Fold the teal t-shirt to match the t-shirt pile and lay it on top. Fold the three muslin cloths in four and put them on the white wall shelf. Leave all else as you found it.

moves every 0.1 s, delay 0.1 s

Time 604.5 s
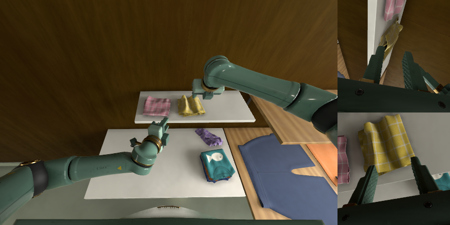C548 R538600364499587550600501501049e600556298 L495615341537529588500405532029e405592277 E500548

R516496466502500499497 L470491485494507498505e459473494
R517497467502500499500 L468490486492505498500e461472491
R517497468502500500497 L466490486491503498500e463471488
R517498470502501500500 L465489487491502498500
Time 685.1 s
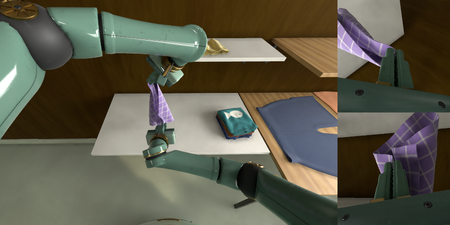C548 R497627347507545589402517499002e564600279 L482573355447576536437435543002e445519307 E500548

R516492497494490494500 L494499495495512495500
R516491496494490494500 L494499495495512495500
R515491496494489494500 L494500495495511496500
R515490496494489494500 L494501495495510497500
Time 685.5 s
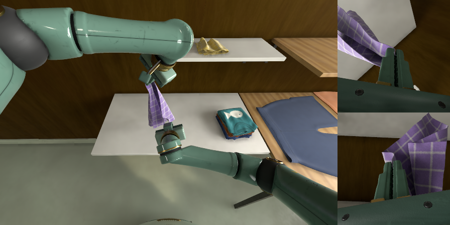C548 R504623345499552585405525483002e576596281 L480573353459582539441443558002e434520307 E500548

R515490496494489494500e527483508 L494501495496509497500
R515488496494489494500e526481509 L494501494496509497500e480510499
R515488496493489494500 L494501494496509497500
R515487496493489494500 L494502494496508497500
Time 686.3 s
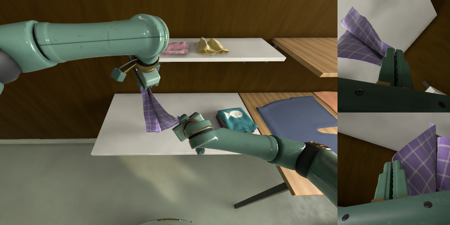C548 R516613342484568572421535449002e596581286 L475574349477590538455456577002e417527305 E500548

R512485496493489494500 L496503493496509497500
R511485495493489494500 L496503493496509497500
R510486495494489493500 L496503493496508497500
R509486495494489493500 L496503492496508497500
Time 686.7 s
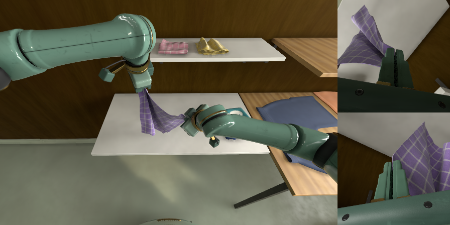C548 R520607340479576562434536434002e602573288 L473575346486592536463462585002e411531304 E500548

R509487495494489494500 L497504492496508497500
R509488495493489494500 L497504492497508497500
R508488494493489494500 L497505491497508497500
R507488494493489494500 L497505491497507497500
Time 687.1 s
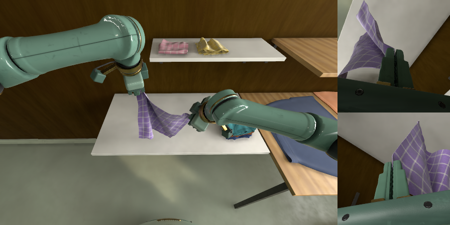C548 R524602338478583551449535421002e606565289 L472577343494595532472468590002e406535302 E500548

R507488494494489494500 L498506490497507497500
R508488494494489493500 L498507490497507497500
R507488493494489493500 L498507489496508497500
R506488493493489494500 L497508489496508497500
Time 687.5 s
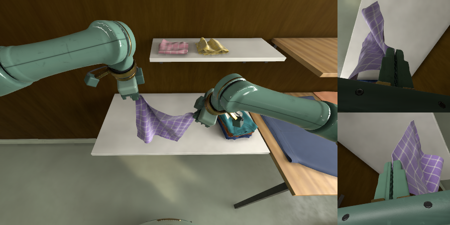C548 R527597336478589540465532412002e607559291 L471580339501596528480473594002e402539300 E500548

R506488493493489494500 L498509489497507497500
R505488493493489494500 L498509489497507497500e492514494
R505489492494489493500 L499509488497508497500
R504489492494489493500 L499510488497508497500
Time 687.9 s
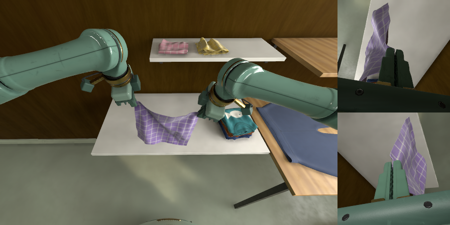C548 R529592333481594528483525405002e607553292 L470584334508597523490478597002e398544297 E500548

R503489492494490494500 L499510489497507498500
R503491494494492495500 L499508490497506498500
R502493495496494496500 L500506493498504498500
R501496497498496498500 L500503496499502499500
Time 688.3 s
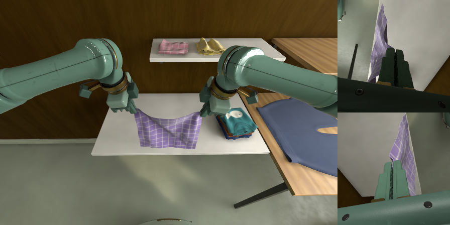C548 R531589330485597518497518402002e606548294 L469588330513597518499482598002e395548295 E500548

hold
hold
hold
hold
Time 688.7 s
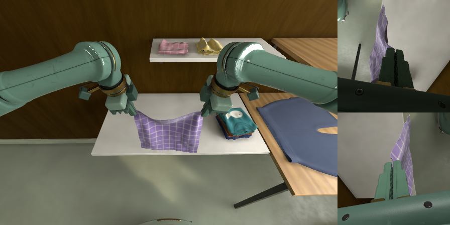C548 R531588330486598517500517401002e605548295 L469588330514597518500482598002e395548295 E500548

hold
L501499499
hold
L501500499
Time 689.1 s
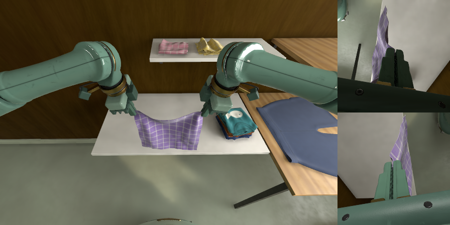C548 R531588330486598517500517401002e606548295 L470588330514597518500482598002e395548295 E500548

hold
hold
hold
hold
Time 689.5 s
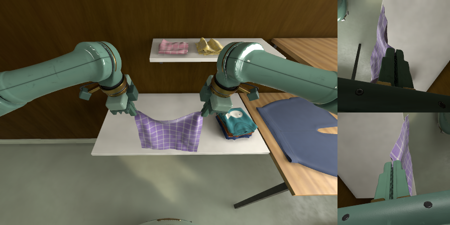C548 R531588330486598517500517401002e606548295 L470588330514597518500482598002e396548295 E500548

hold
hold
hold
hold
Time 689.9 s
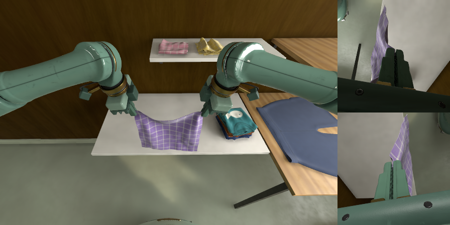C548 R531588330486598517500517401002e606548295 L470588330514597518500482598002e396548295 E500548

hold
hold
hold
R500500498 L500500498
R501501495499500500500 L499500495499500500500
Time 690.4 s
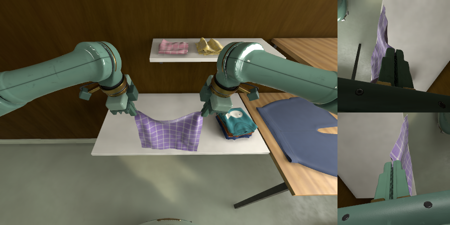C548 R531588330486598517500517401002e606548295 L470588330514597518500482598002e395548295 E500548

R502502492 L498501493
R502503491499500500500 L498502492498501500500
R502503490498500500500 L498503491
R502503490 L497503490498500500500
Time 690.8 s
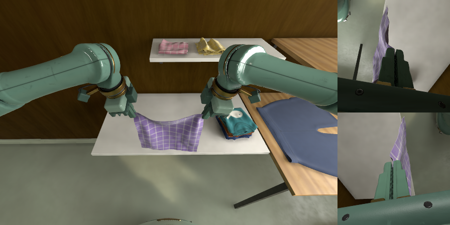C548 R532589327486598516500516401002e607548294 L469589327514598515500484599002e394548294 E500548

R501502492 L497502492
R501502494499500500500 L499501494499500500500
L500501496
R500500498
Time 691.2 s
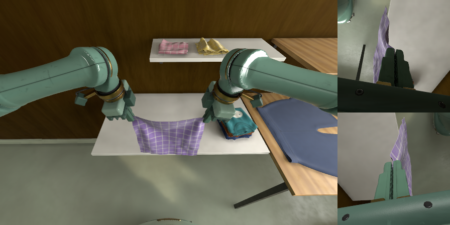C548 R532590324486598514499514401002e608548293 L468590324514598514500486599002e393548293 E500548

hold
hold
L500499500
hold
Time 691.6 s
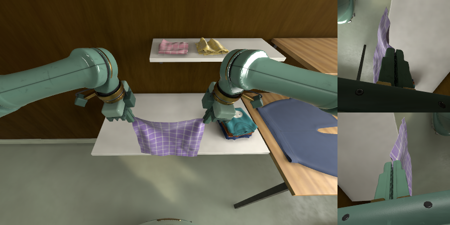C548 R532590324486598514499514401002e608548293 L468590324514598514500486599002e393548293 E500548

hold
hold
R500503500e501499501 L500503500e500501501
R500510500e502501503 L500510500e498502502
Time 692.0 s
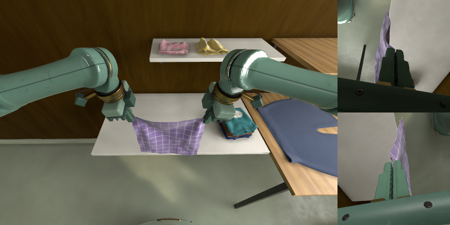C548 R532590324486598514499514401002e608548293 L468590324514598514500486599002e393548293 E500548

R500519500e502508504 L500519500499500500500e497507504
R500525500499500500500e502514504 L500525500e497513504
R500528500e502516504 L499528500e497516504
R500525500e502517504 L499525500e497517504
